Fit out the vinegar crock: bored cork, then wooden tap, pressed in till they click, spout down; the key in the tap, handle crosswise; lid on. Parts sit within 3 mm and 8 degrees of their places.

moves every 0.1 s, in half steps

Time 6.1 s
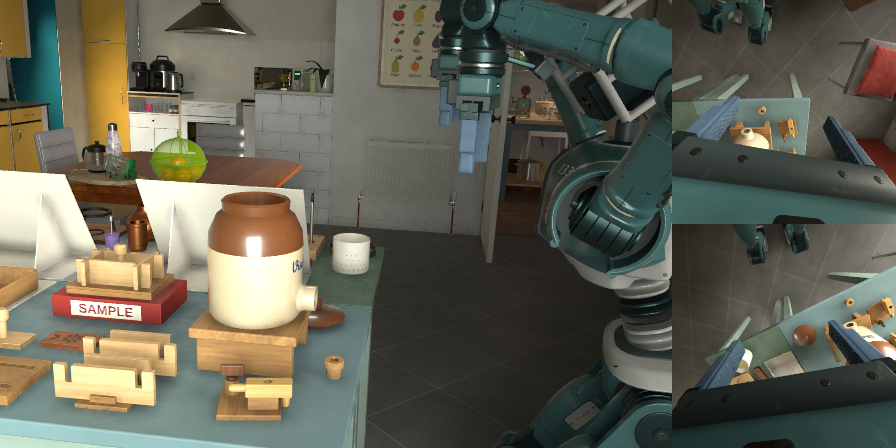C515 R560530572500600501464500407110e619490617 L555538483500600500464500407110e607504433

L500500500500500500460
L498504500502498498460
L494510502506492496460e486512489
L488522503514482493462e471530477
L482536503521474487500e469538471
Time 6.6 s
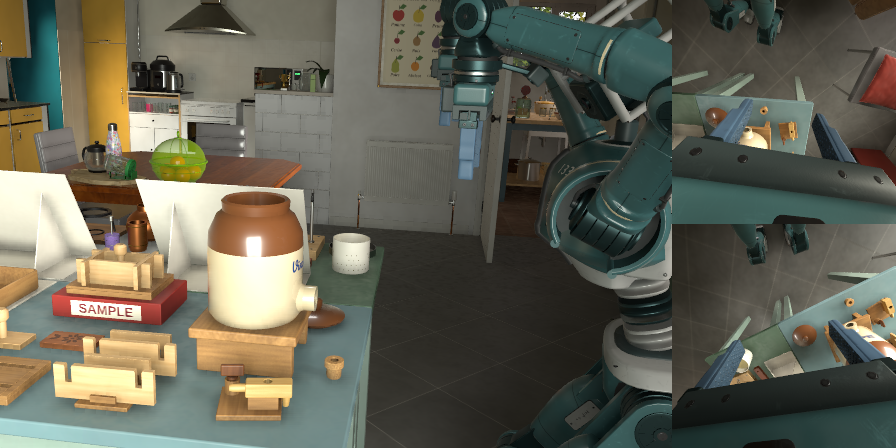C515 R560530572500600500464500407110e619490617 L553541483504600508473509404073e604507431

L476546503527464481500e477538473
L472552507533456479500e485542471
L470552509535450480500
L468552509535448480500
L467550511533448479500e505542474
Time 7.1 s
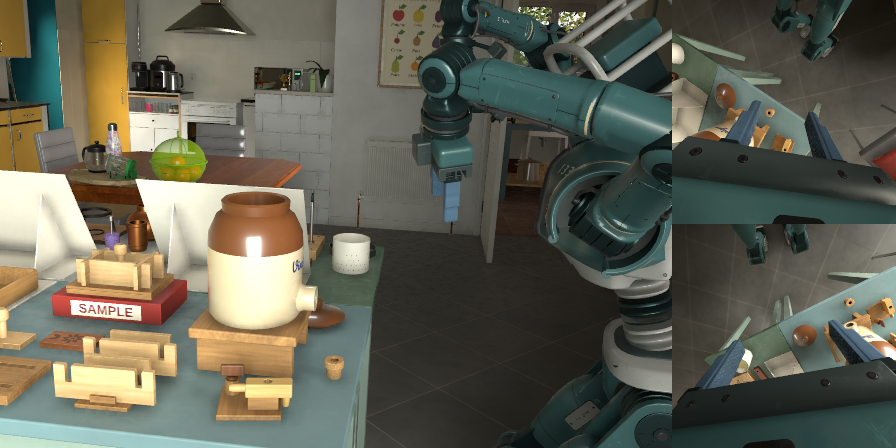C515 R560530572500600500464500407110e619490617 L545555486512590542520540410058e600519423

L467548511533448481500e515532481
L466544508533446481500e521526485
L466542508531446479500e521518489
L464540508531446479500e520512493
L462536508531446479500e518508495
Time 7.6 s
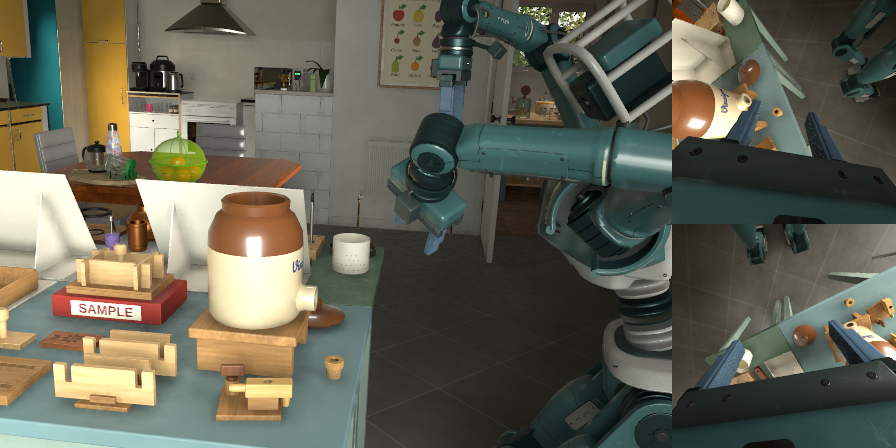C515 R560530572500600500464500407110e619490617 L535567488499571571567553448058e604526419

L460534508531446479500e516506495
L460532506533446477500e512506497
L460530506533446477500
L460530506531446477500
L458530506531446475500
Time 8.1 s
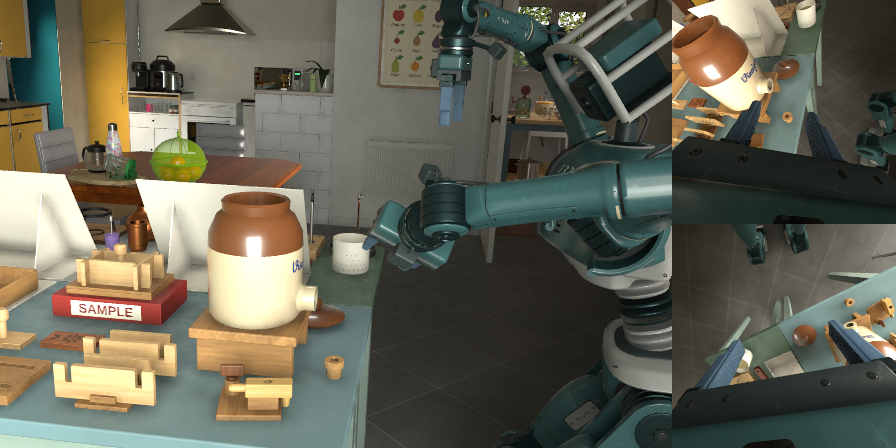C515 R560530572500600500464500407110e619490617 L524576491472550582591542505058e607528418

L458528504533448473500
L460528504533448473500
L462526506533450471500
L464526506533450469500
L464528506533450469500
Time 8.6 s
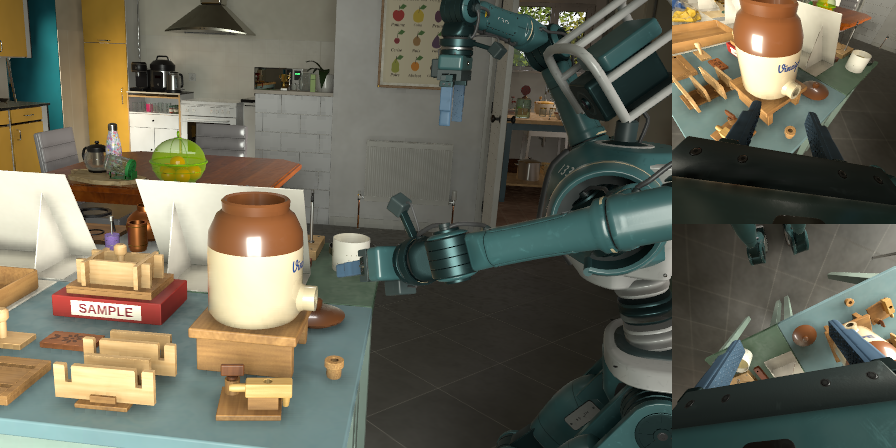C515 R560530572500600501464500407110e619490617 L513583492445536576582506556058e605534416

L466528508533452467500
L467528511534454465500
L471530513534454463500
L475530517532454461500
L479532519532456459500
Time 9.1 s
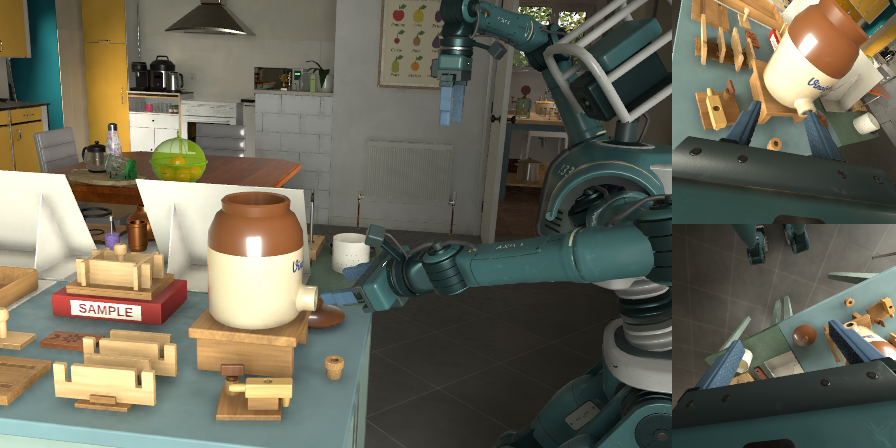C515 R560530572500600501464500407110e619490617 L506591496428538559545461580058e597545414

L481534521530456457500
L485534521528456457500
L489536524526458455500
L491536526524458453500
L493538526520458453500
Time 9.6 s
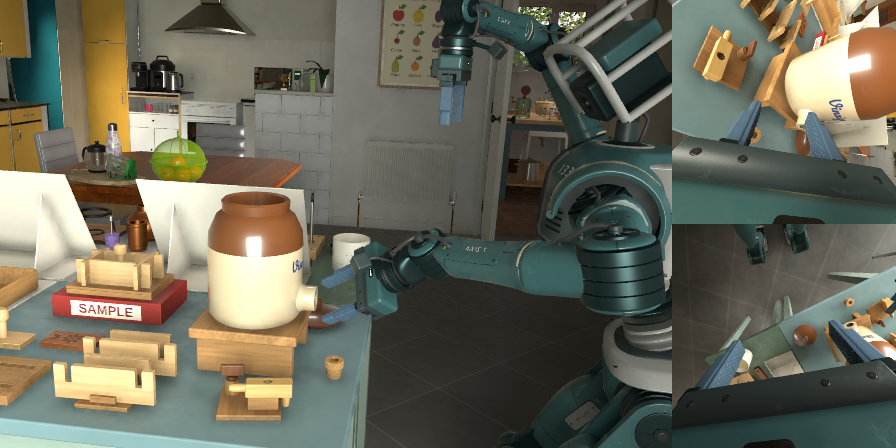C515 R560530572500600501464500407110e619490617 L502601503428557541489433574058e583555417

L495538524518458453500
L499538524514456451500
L501538524510456450500e428532543
L503536524508454450500e430530549
L503534522504454450500e431530555
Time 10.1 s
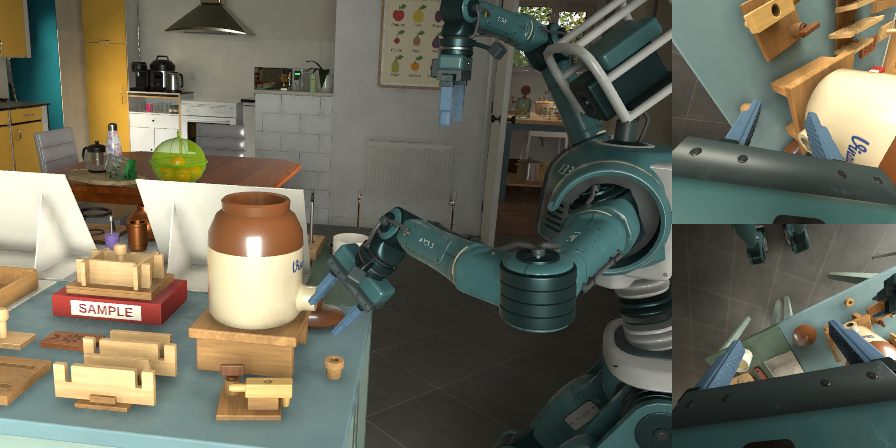C515 R560530572500600501464501407110e619490617 L502611509448583522433445549058e565564427

L507536520502454450500e435530561
L507532520500452452500e441524561
L509532520496452452500e445520564
L509530520494454454500
L509526520494456458500
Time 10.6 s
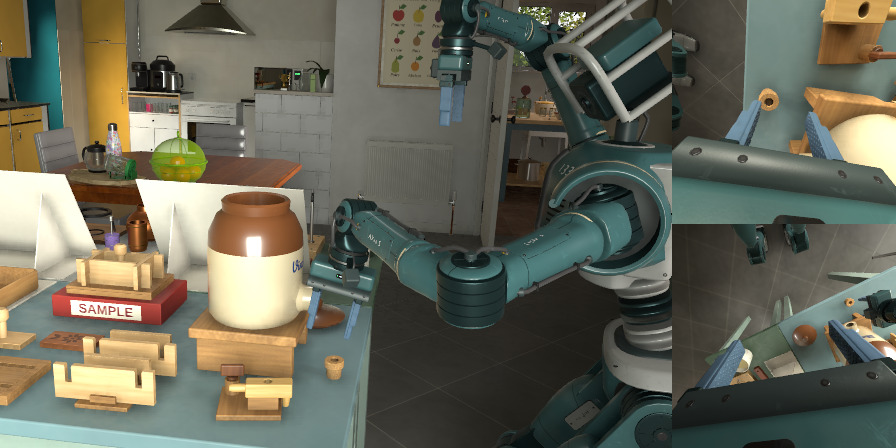C515 R560530572500600501464500407110e619490617 L504619515484599504402484512058e549571444

L507520518496462466500e468506551
L505514514495472476500e478498535
L504508508497482486500
hold
hold
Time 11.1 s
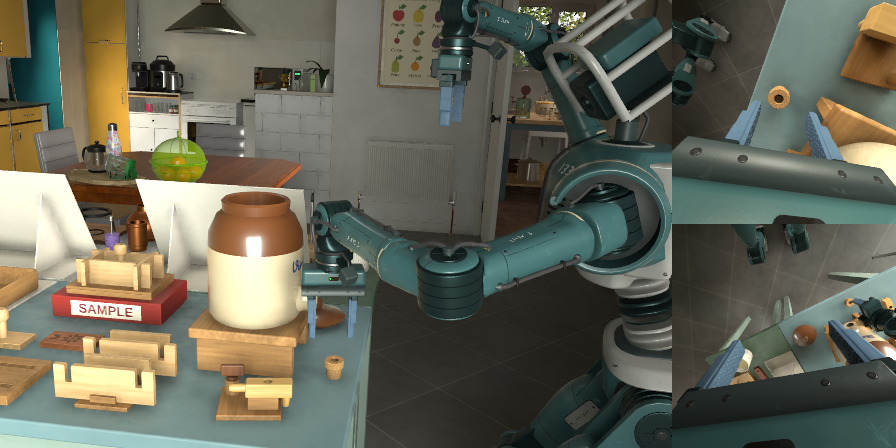C515 R560530572500600501464500407110e619490617 L505622517500600500400500493058e543572452

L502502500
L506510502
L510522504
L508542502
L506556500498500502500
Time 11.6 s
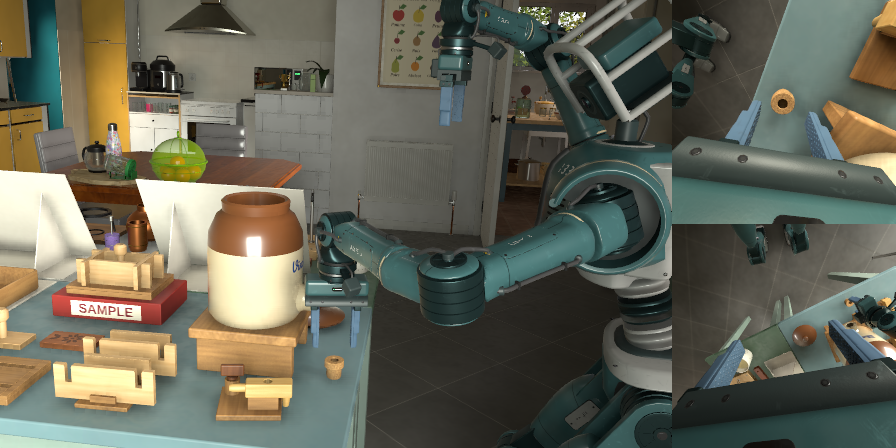C515 R560530572500600501464500407110e619490617 L507629518500600500400500493058e544574452

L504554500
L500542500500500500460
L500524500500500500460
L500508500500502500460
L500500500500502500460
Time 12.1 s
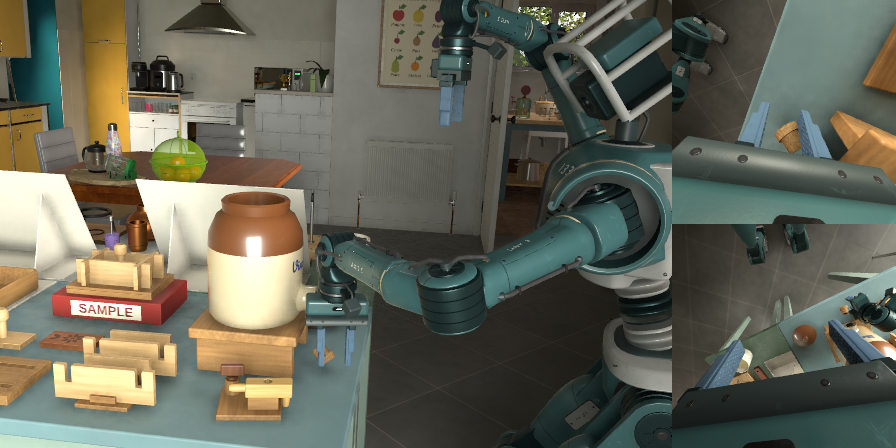C515 R560530572500600501464500407110e619490617 L507636518500600499400500494034e545577453

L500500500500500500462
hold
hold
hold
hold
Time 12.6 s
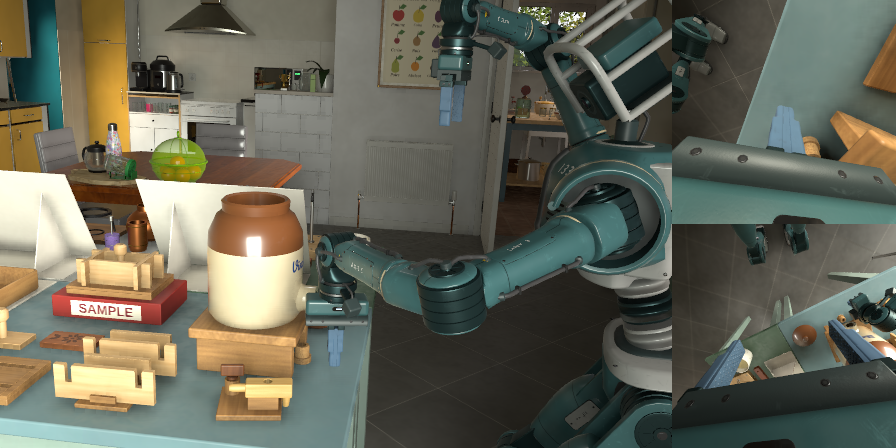C515 R560530572500600501464500407110e619490617 L507636518500600499400500494000e545577453

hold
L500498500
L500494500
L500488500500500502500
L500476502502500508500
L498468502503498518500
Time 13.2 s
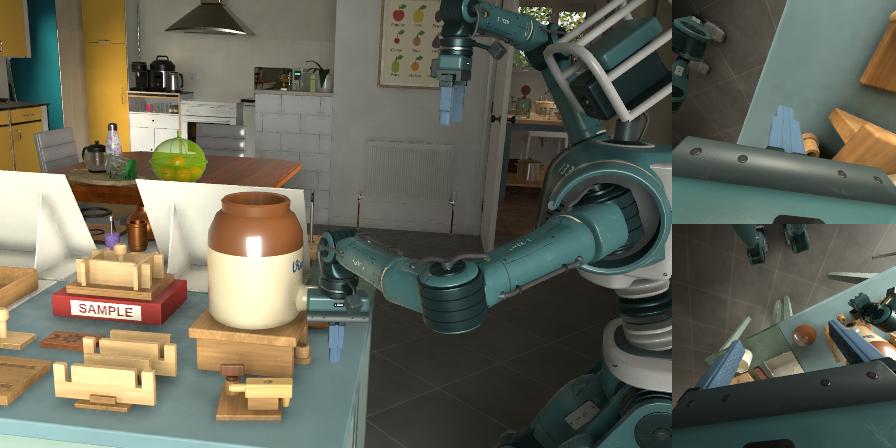C515 R560530572500600501464500407110e619490617 L507634518497600499400497494000e545576452

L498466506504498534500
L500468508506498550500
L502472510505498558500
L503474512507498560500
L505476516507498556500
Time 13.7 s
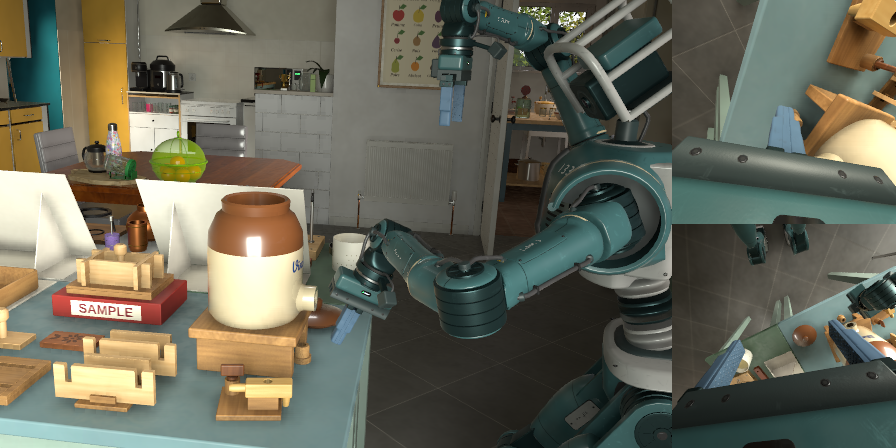C515 R560530572500600500464500407110e619490617 L508625520453588504412454490000e550575444

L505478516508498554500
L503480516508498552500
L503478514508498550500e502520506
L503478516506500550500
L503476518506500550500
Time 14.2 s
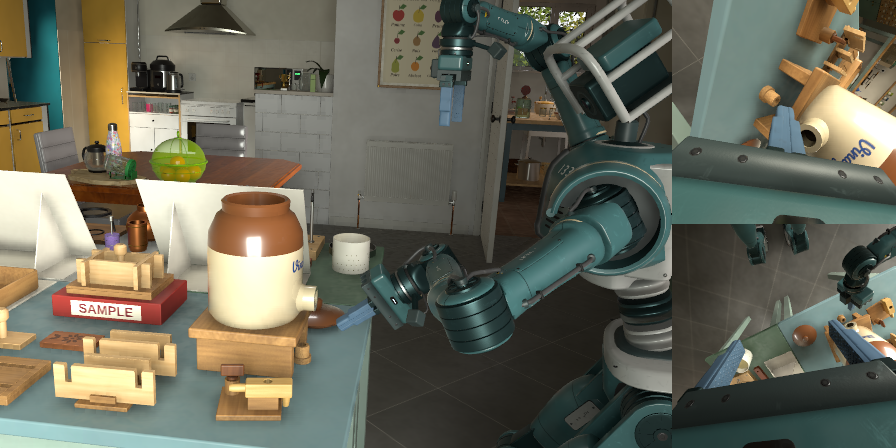C515 R560530572500600501464500407110e619490617 L509619525417555509444419484000e551581445

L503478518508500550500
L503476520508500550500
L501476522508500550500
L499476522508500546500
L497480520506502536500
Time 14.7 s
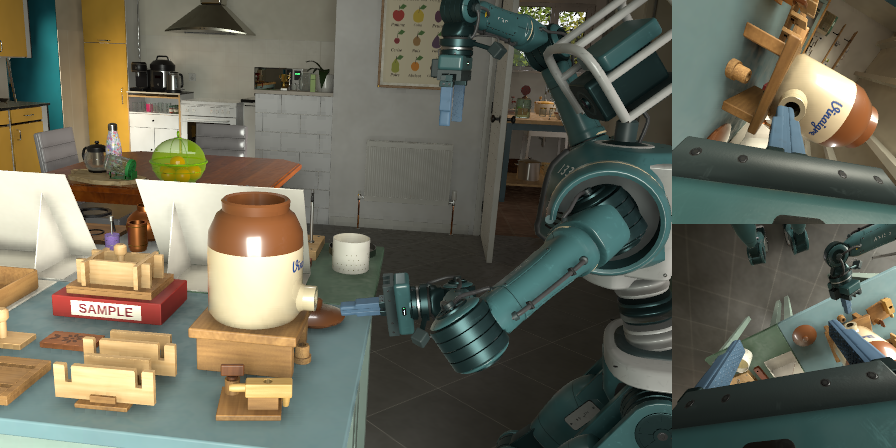C515 R560530572500600501464500407110e619490617 L509613530401512511485404476000e551591451

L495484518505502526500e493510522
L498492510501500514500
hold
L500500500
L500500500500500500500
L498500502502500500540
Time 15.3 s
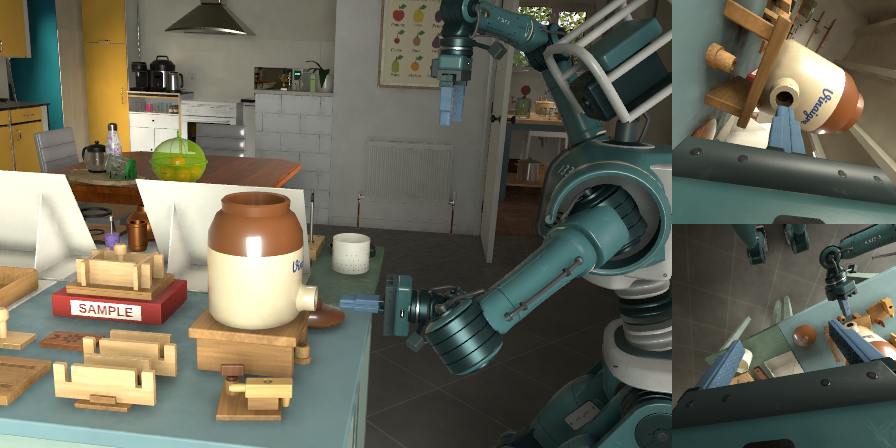C515 R560530572500600501464500407110e619490617 L509611533401500511497403475000e550592454

L496504500506500496540
L496508500514498493540
L494516500527496483540
L490520500539496476540
L488522499551492470540
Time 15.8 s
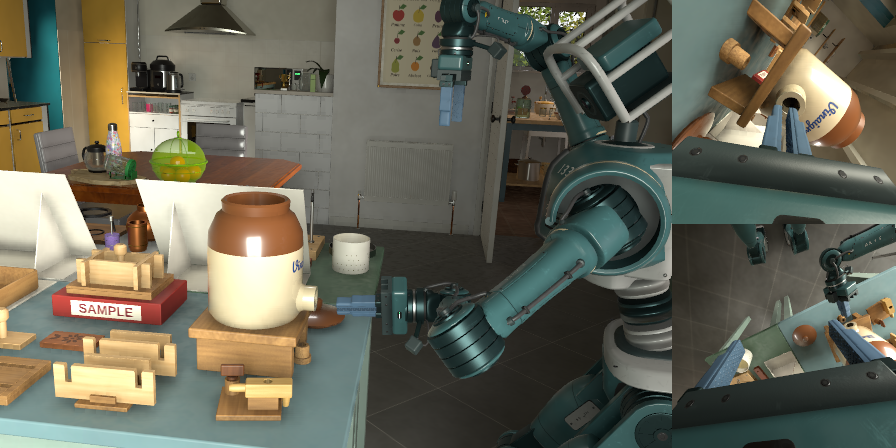C515 R560530572500600501464500407110e619490617 L507614533401509510487411456012e552594453

L490524500558486467540e506506498
L492524500560482465500e504506500
L492522500560480465500
L494524500558476467500
L492524500556472466500
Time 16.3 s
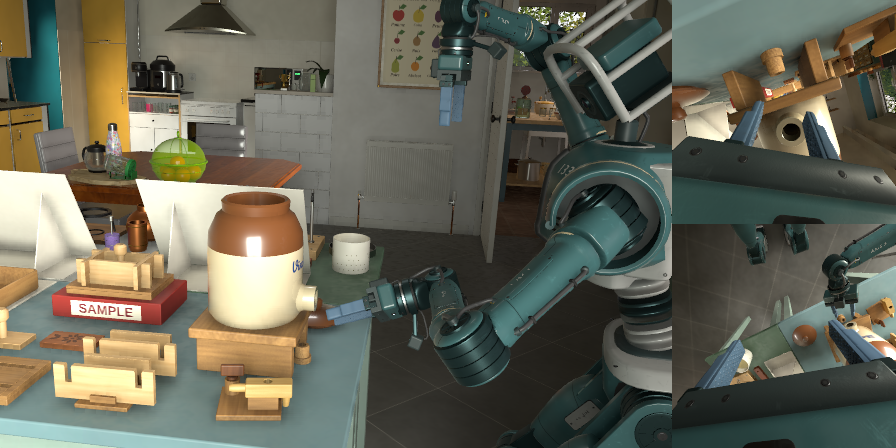C515 R560530572500600501464500407110e619490617 L505620533407536506477455414052e554597454

L488528499553470468500
L486530499549470472500e506514508
L486532501539474478500
L484530501527480483500
L490518500514488491500
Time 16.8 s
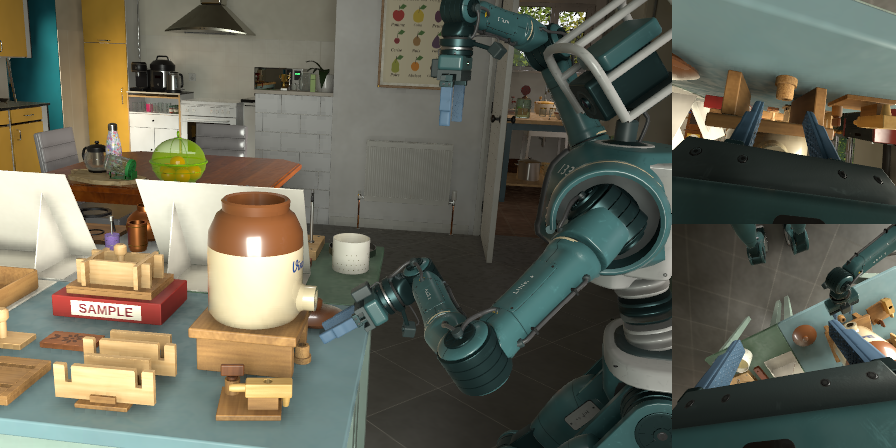C515 R560530572500600501464500407110e619490617 L501628533417556503495498400052e555601456

hold
hold
L500500500
L498502500
L494506500
